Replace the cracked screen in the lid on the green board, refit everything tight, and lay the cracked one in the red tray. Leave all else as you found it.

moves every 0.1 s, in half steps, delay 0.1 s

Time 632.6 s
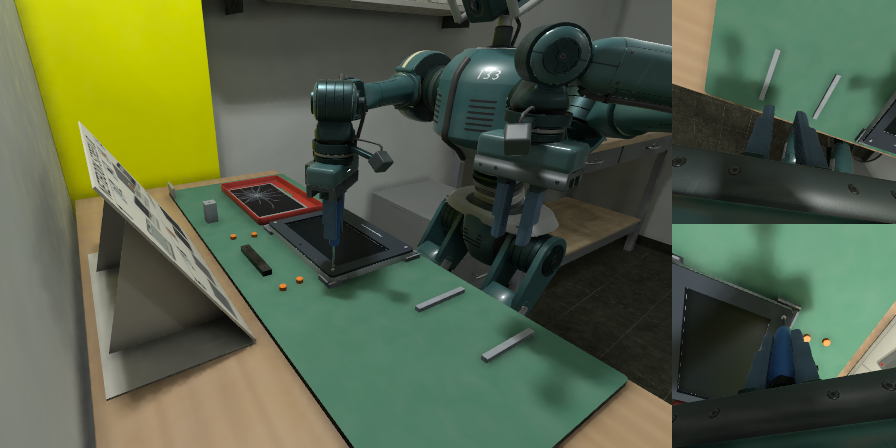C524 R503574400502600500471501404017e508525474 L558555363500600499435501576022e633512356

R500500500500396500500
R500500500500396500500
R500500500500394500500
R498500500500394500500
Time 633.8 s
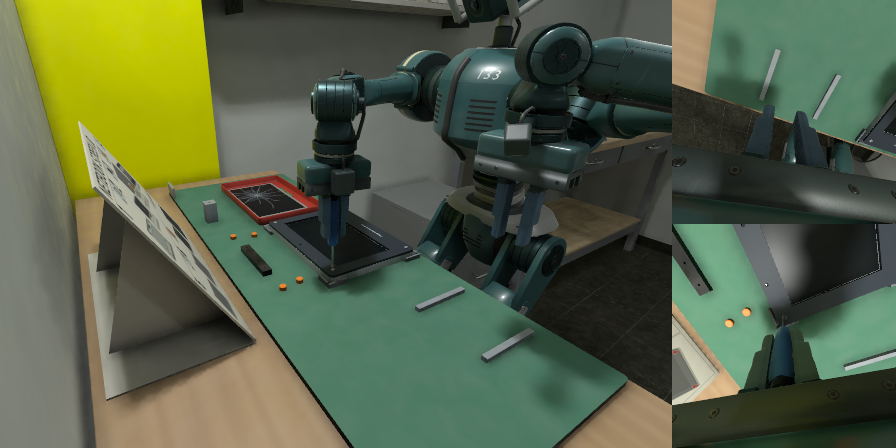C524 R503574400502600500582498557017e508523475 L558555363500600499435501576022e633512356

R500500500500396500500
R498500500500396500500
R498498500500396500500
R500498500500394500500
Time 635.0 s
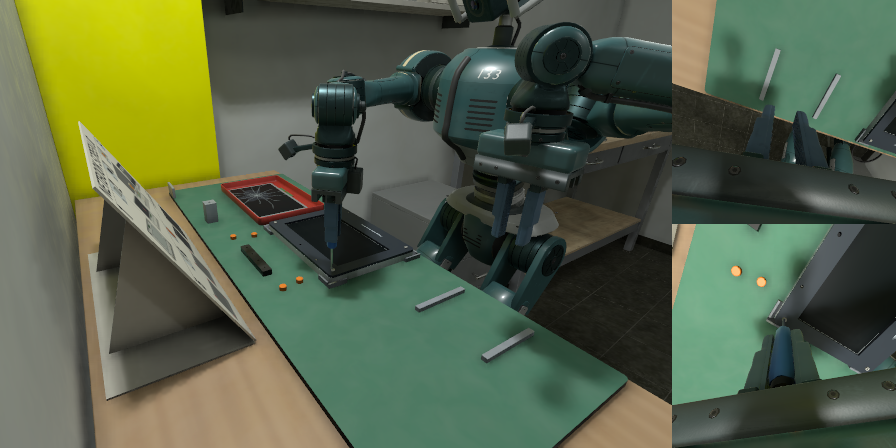C524 R503576400501600500531499595017e508524475 L559555364500600499435501576022e633512356

R502512498500608498500
R502512498500608500500
R502512498500606500500
R500512498498606500500
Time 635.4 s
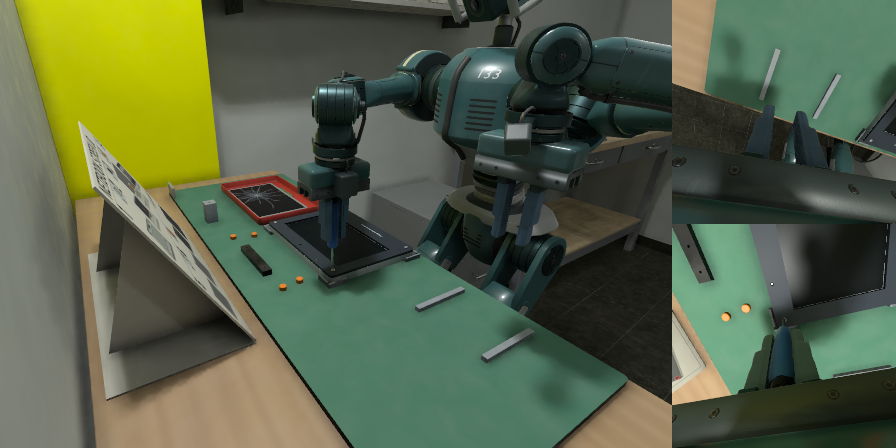C524 R503576400501600501593498536017e508524474 L559555364500600499435501576022e633512356

R500512498498608500500
R500512496498608500500
R498512496498608500500
R498512496498608500500
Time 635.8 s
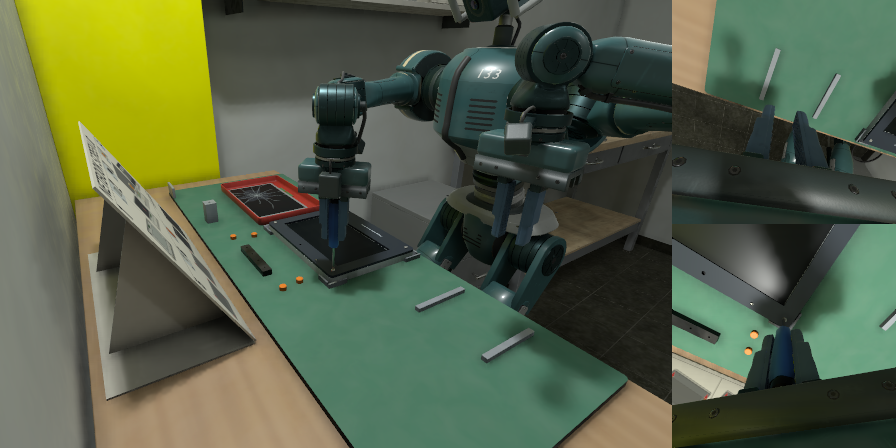C524 R503576400502600501591499459017e508524474 L559555364500600499435501576022e633512356

R498512498498606500500
R498512498498606500500
R498512498500608502500
R498512498500608502500e502516498
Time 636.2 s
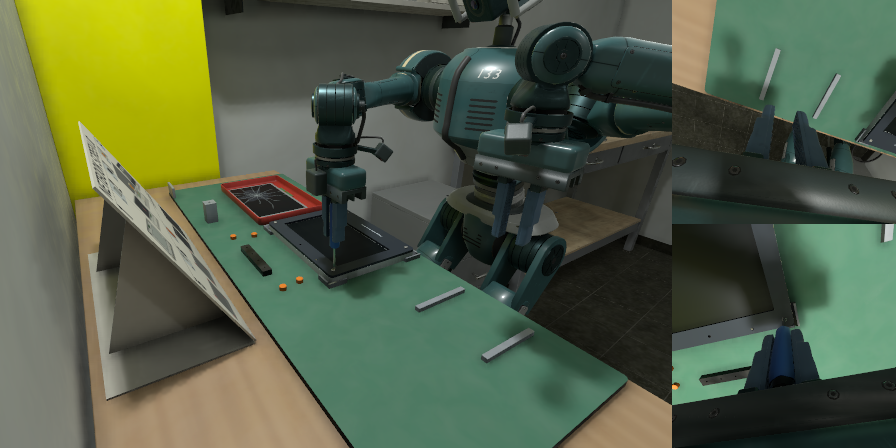C524 R504576400503600500545499411017e508525475 L559555364500600499435501576022e633512356

R498512498500608502500
R496512498498608500500
R496512498500606500500
R496512498500606500500
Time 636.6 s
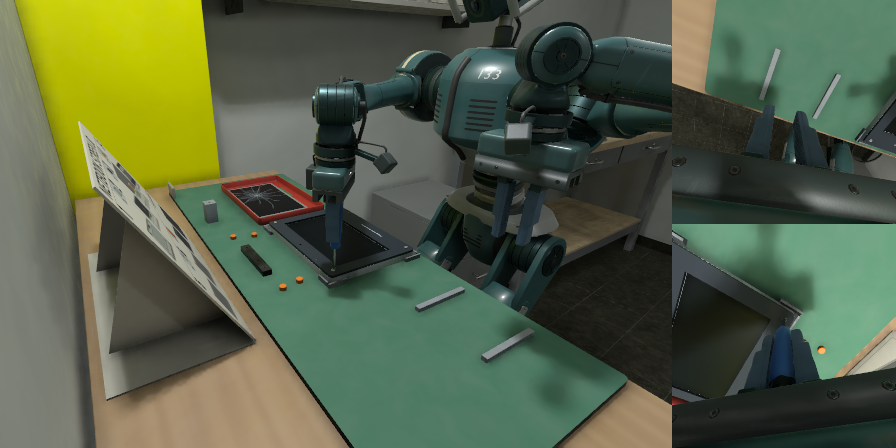C524 R504576400502600500468501405017e508526475 L559555364500600499435501576022e633512356

R498512500500608502500
R498512500500608502500
R496512500500600500500
R496512500500564500500
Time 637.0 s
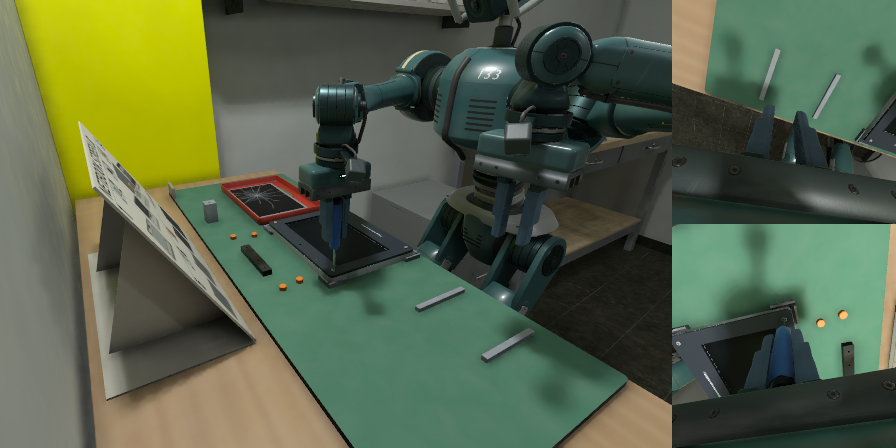C524 R504576400502600500411502455017e508527474 L559555364500600499435501576022e633512356

hold
R498512500502506500500
hold
hold
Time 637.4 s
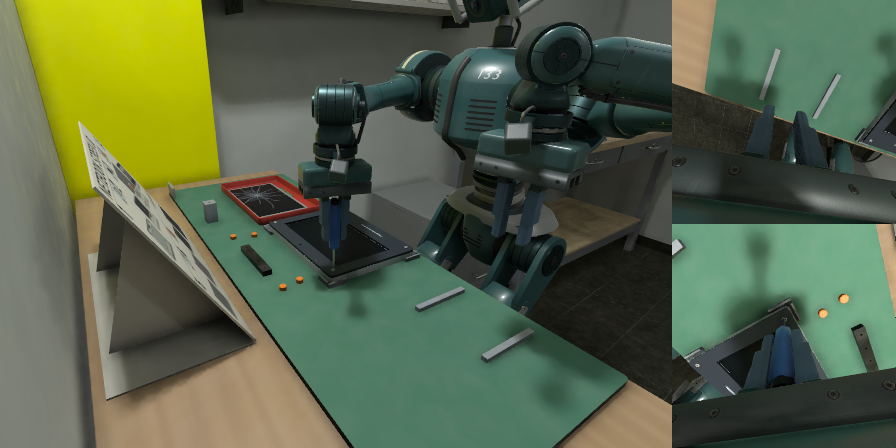C524 R504576400502600500404502472017e509527474 L559555364500600499435501576022e633512356

R498502500
R498492500500494500500
R500490500500458500500
R500494502500418500500
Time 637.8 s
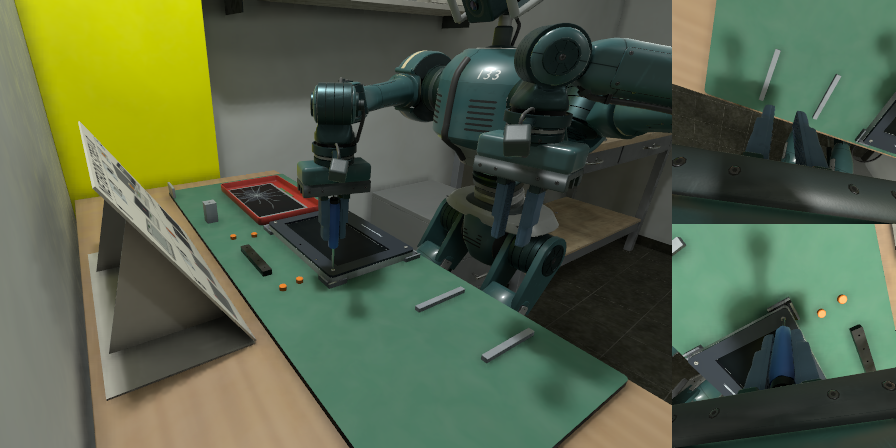C524 R503575400502600500406502467017e508527474 L558556363500600499435501576022e633512356

R500498500500400500500
R500500500500396500500
R500500500498396500500
R500500500498396500500
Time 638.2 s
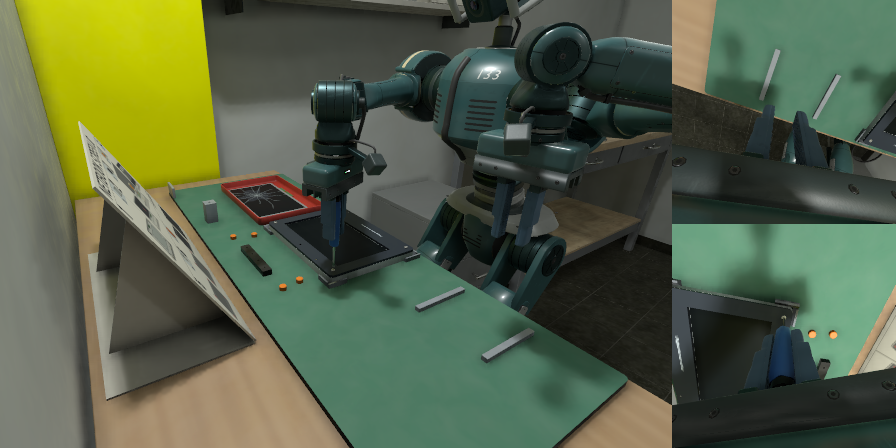C524 R503574400502600501453501412017e508526474 L558555363500600499435501576022e633512356

R498500500500394500500
R500500500500394500500
R500500500500396500500
R500500500500396500500
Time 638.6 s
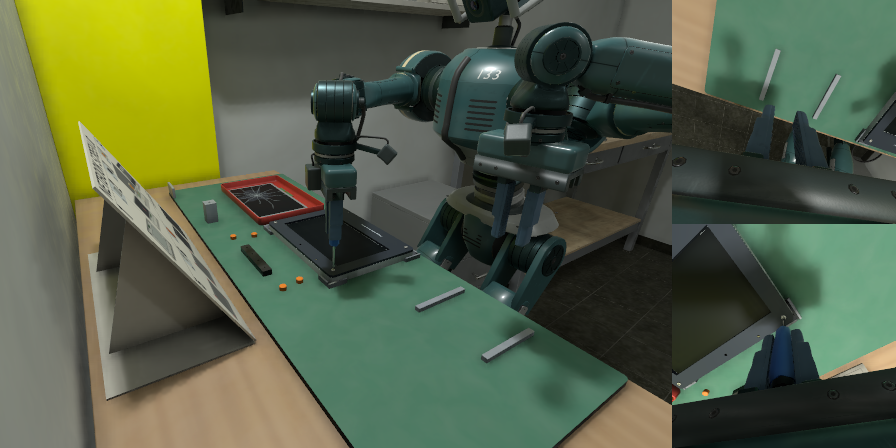C524 R503574400502600500530500405017e508525475 L559555363500600499435501576022e633512356

R500500500500396500500
R500500500498396500500
R498500500498394500500
R498500500500396500500
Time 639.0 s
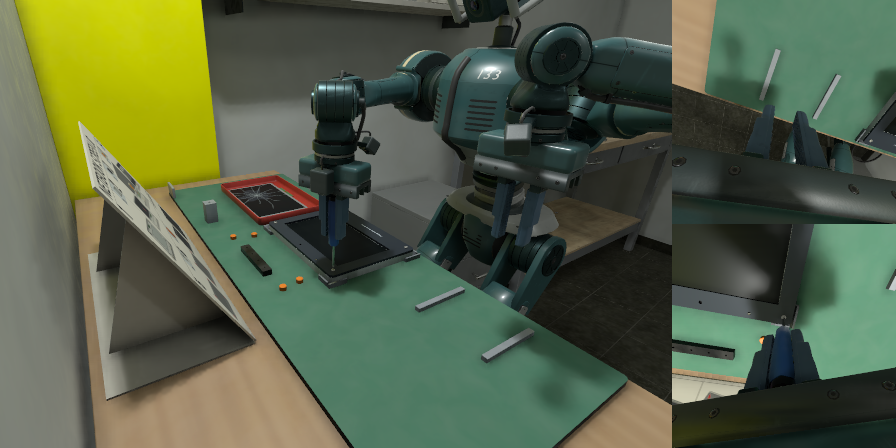C524 R503574400502600500589498453017e508524475 L559555363500600499435501576022e633512356

R500500500500396500500e502506498
R502500500500396500500
R500500500500394500500
R500498500500394500500
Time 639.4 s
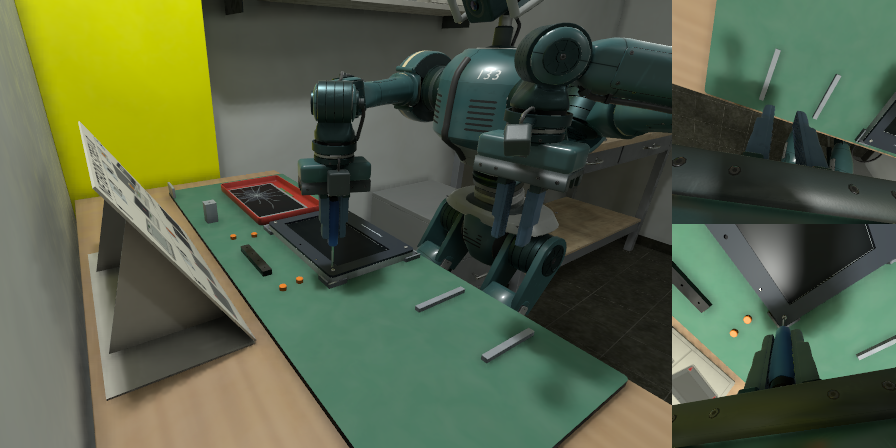C524 R503574400502600500595498530017e508524475 L559555363500600499435501576022e633512356

R500500500500396500500
R500500500500396500500
R500500500500396500500
R500500500500396500500
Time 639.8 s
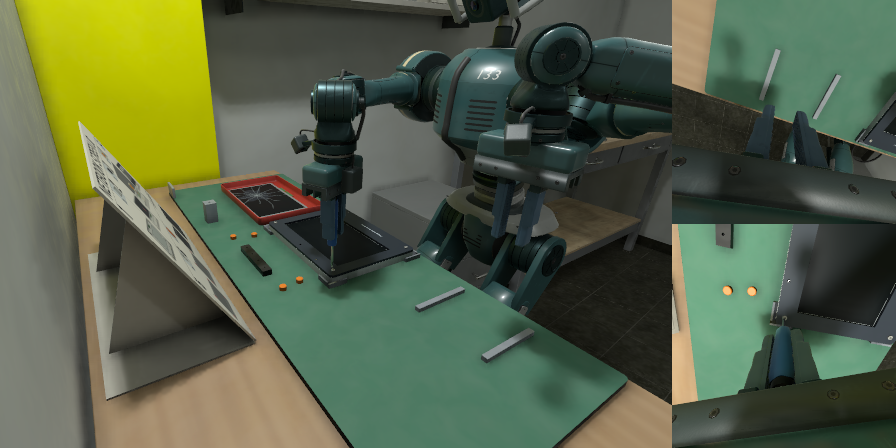C524 R503574400502600500546499589017e508523475 L558555363500600499435501576022e633512356

R500500500500394500500
R498502500500402500500
R500512500500440500500
R500520500500486500500
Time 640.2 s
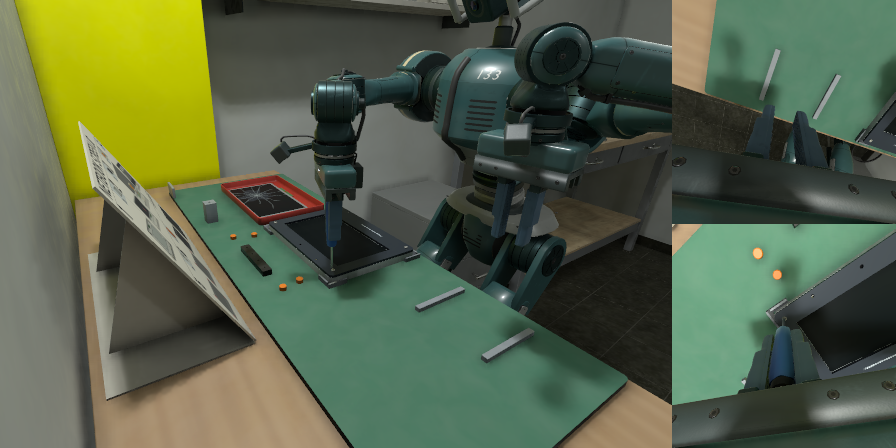C524 R503575400502600500476500597017e508523475 L559555363500600499435501576022e633512356

R500514500500540500500
R500514500500582500500
R500514500500602498500
R500514500500606500500
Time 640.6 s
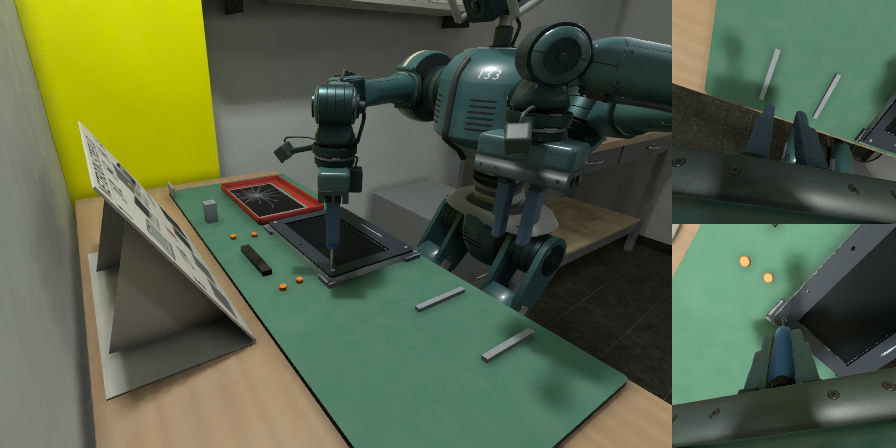C524 R503576400501600500512500599017e508523475 L559555364500600499435501576022e633512356

R502512498500608500500
R500512498500608500500
R500512498498608498500
R500512498498606500500e498516502
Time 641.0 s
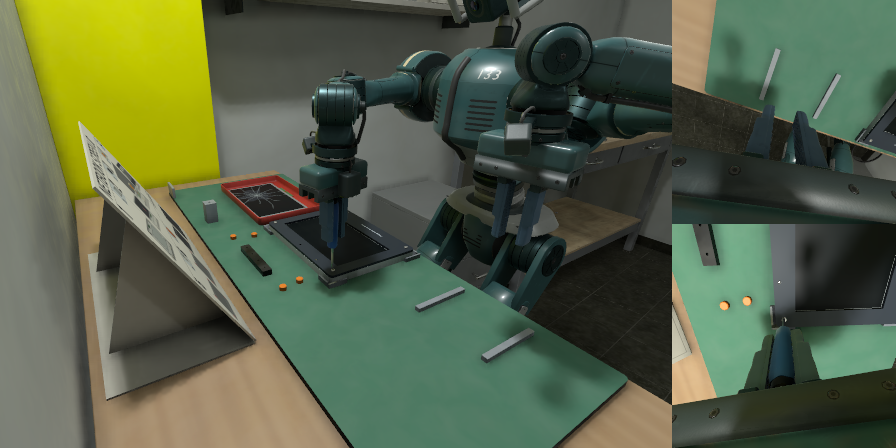C524 R503576400502600501579498562017e508523475 L559555364500600499435501576022e633512356

R500512496500606500500
R500512496500608500500
R500512498498608500500
R498512498498606502500
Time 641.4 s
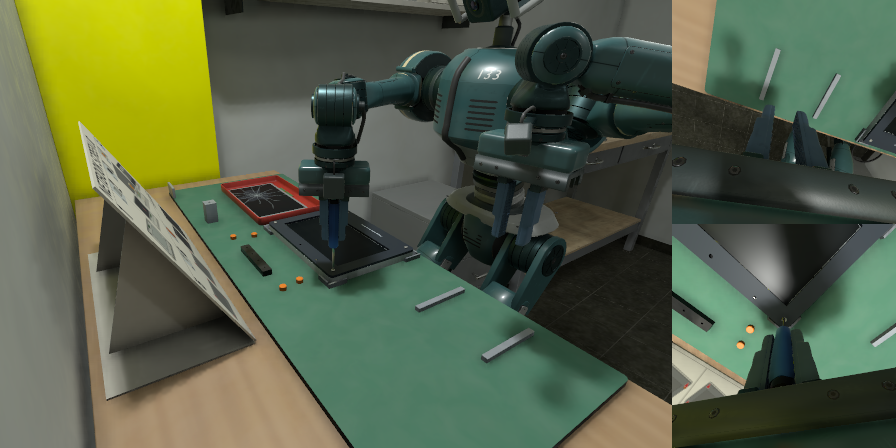C524 R503576400502600501599498487017e508525474 L559555364500600499435501576022e633512356

R498512496498606500500
R498512496498608500500
R498512498498608502500
R498512498500608502500
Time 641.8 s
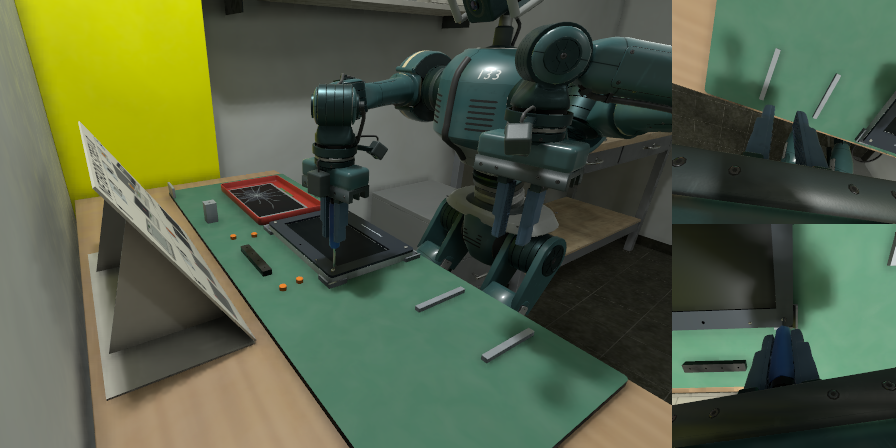C524 R504576400503600501561499421017e508525474 L559555364500600499435501576022e633512356

R496512498500608500500
R496512498500608502500
R498512498500608502500e502516500
R496512498500606502500
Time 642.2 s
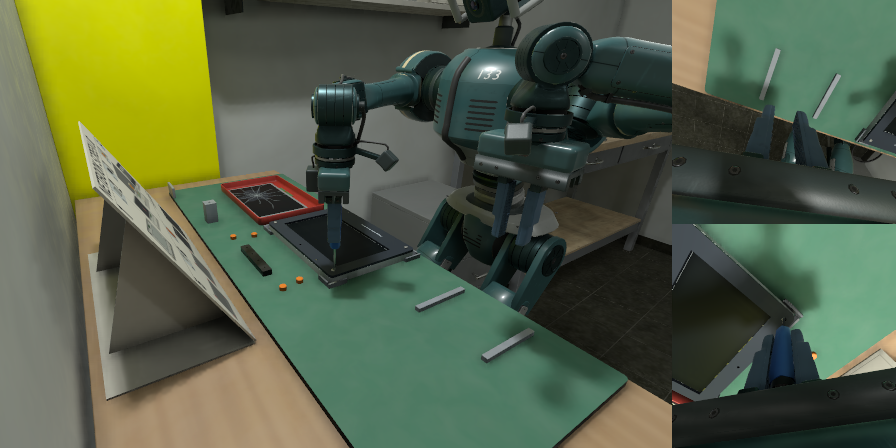C524 R504576400502600500478501403017e508526474 L559555364500600499435501576022e633512356

R496512500500608502500
R496512500500608502500
R496512500500608500500
R496512500500600500500
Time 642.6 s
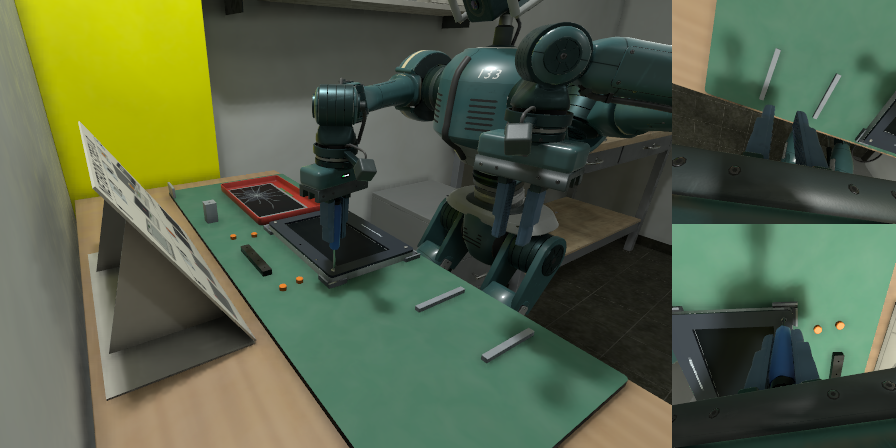C524 R504576400502600500415502447017e508528474 L559555364500600499435501576022e633512356

R498512500500564500500
hold
hold
hold
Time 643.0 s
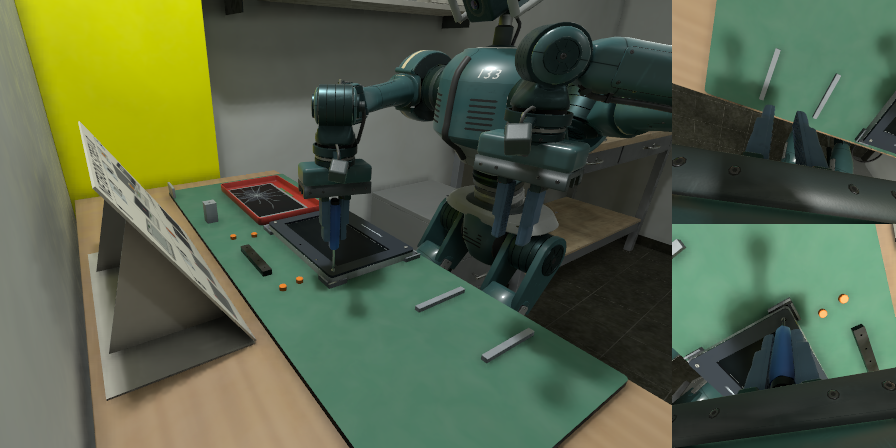C524 R503576400502600500404502472017e508528475 L559555364500600499435501576022e633512356

R498502500
R498492500502494500500
R498490500502458502500
R502494500500418502500
R502498500500400500500
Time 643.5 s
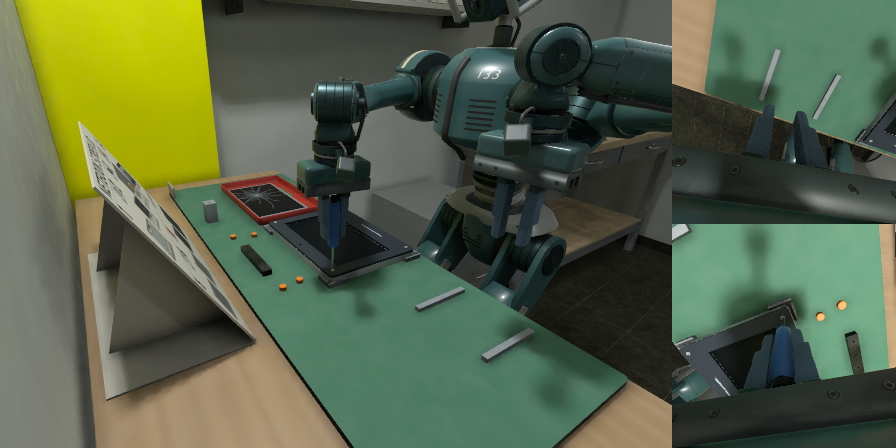C524 R503574400501600500417501444017e508527474 L559555363500600499435501576022e633512356

R500500500500396498500
R500500500500396500500
R500500500500396500500
R500500500500396500500
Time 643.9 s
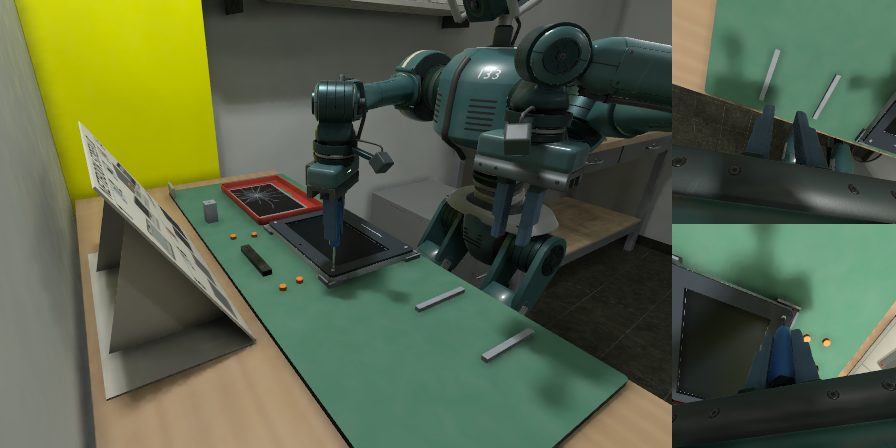C524 R503574400502600501481501402017e508525474 L558555363500600499435501576022e633512356

R500500500500396500500
R500500500500396500500
R500500500500394500500
R500500500498394500500
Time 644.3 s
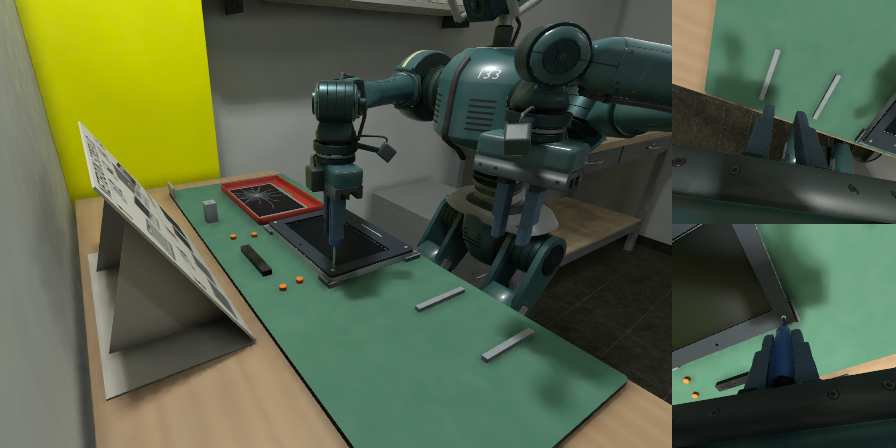C524 R503574400502600501548500412017e508525474 L558555363500600499435501576022e633512356

R500500500498396500500
R500500500500396500500
R500500500502396500500e504504500
R500500500500396500500
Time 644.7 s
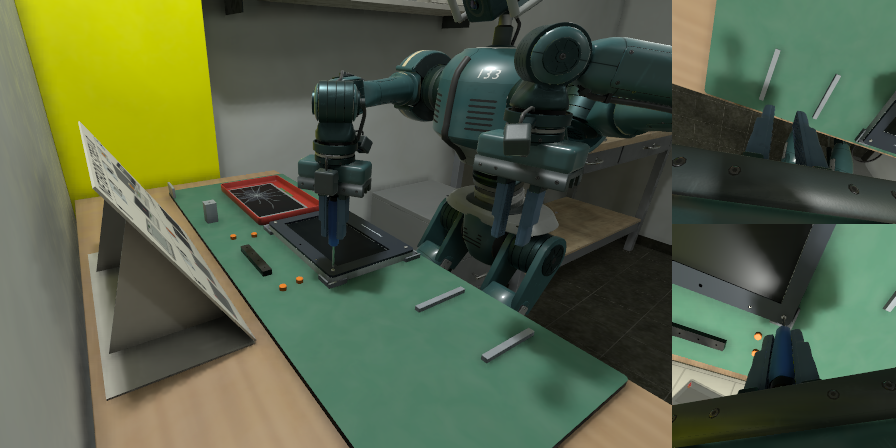C524 R503574400502600500598498481017e508524475 L559555363500600499435501576022e633512356

R500500500500394500500
R500498500500394500500
R502500500500396500500
R500500500500396500500
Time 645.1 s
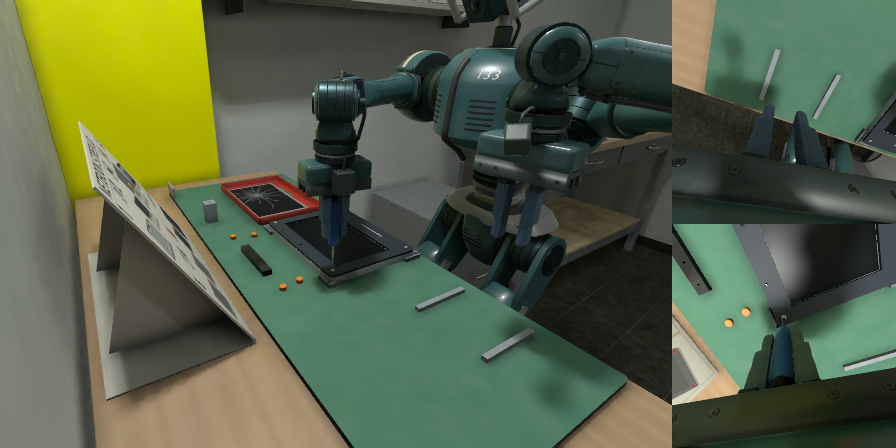C524 R504574400502600500583499556017e508524475 L559555363500600499435501576022e633512356

R500500502500396500500
R500500500500396500500
R500500500500394500500
R502500500500394500500
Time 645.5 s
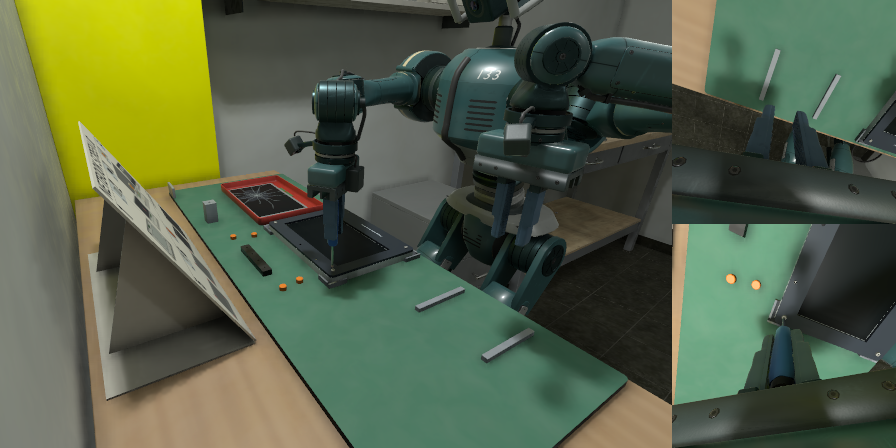C524 R503574400502600500518500598017e507523475 L558555363500600499435501576022e633512356

R500502500500402500500
R500512500500440500500
R500520500500486500500
R500514500500538500500
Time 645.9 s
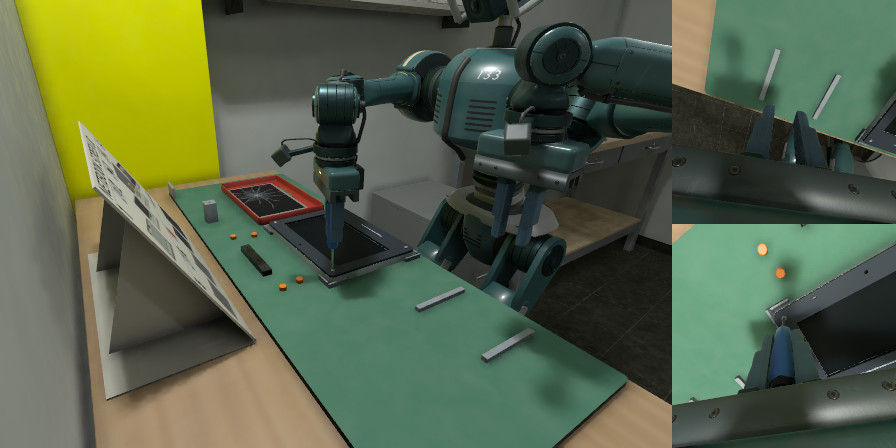C524 R504576400502600500473501596017e507523475 L559555364500600499435501576022e633512356

R498514500502580500500
R498514500502598498500
R498514500500602500500
R498514500500604500500
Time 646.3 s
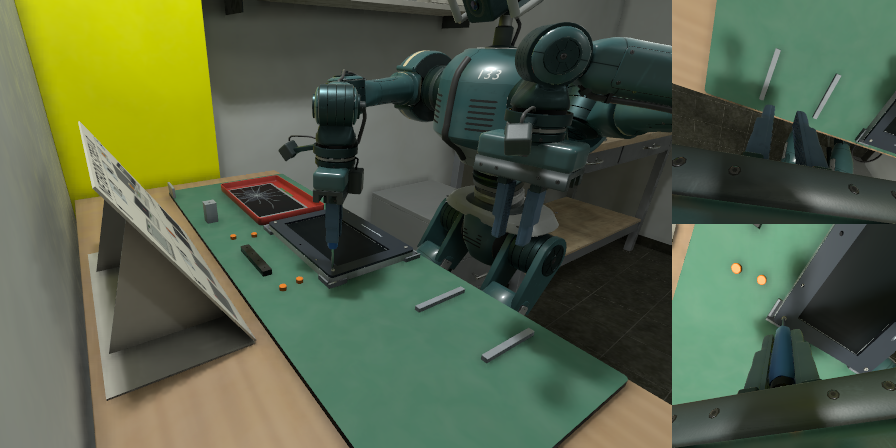C524 R503576400502600500538499593017e508523475 L559555364500600499435501576022e633512356

R498512500500604500500e500516502
R498512500500604500500
R498512500500602498500
R498512500500602498500
